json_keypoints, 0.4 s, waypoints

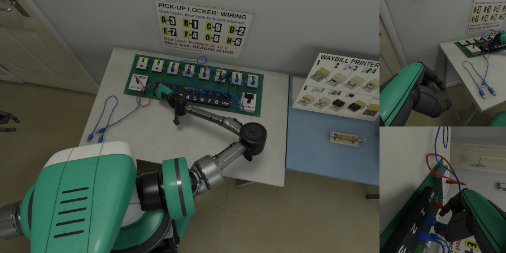R 563 -208 72, 75 -25 -61, 32 95 0, 7, tips 16 33 124, 15 65 126, 7 45 63, -10 43 56, -22 42 51. L 424 431 215, -19 -58 -79, -92 38 -5, 9, tips 15 -29 124, 15 -64 126, 7 -43 74, -10 -40 66, -21 -39 59. Base. Camera 12 -230 1061, 31 -6 -95, -17 -99 0
{"right": {"points": [473.4, -177.0, 146.0, 558.7, -220.2, 72.3, 567.4, -194.8, 72.3], "thumb": [16.2, 33.2, 124.0], "index": [15.3, 65.1, 126.0], "middle": [6.8, 44.8, 63.3], "ring": [-10.0, 42.7, 56.0], "little": [-21.9, 42.0, 51.0]}, "left": {"points": [447.1, 500.1, 309.9, 410.8, 436.5, 213.8, 437.7, 425.4, 215.4], "thumb": [15.5, -29.3, 124.0], "index": [15.3, -63.8, 125.7], "middle": [6.5, -43.1, 74.3], "ring": [-9.6, -40.1, 65.7], "little": [-21.4, -39.2, 59.4]}, "base": [0.0, 0.0, 0.000]}

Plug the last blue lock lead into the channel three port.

{"right": {"points": [449.3, -169.1, 235.2, 533.7, -214.8, 161.4, 544.0, -184.1, 161.2], "thumb": [15.2, 28.1, 124.1], "index": [15.3, 66.1, 125.0], "middle": [5.8, 43.8, 71.8], "ring": [-9.9, 38.5, 62.4], "little": [-21.1, 39.5, 57.8]}, "left": {"points": [445.8, 500.1, 310.5, 409.8, 436.4, 214.2, 437.7, 425.3, 215.8], "thumb": [15.5, -29.0, 124.0], "index": [15.9, -64.4, 125.7], "middle": [6.7, -43.3, 74.0], "ring": [-9.6, -40.1, 65.8], "little": [-20.7, -39.1, 59.0]}, "base": [-0.1, -0.1, -0.001]}
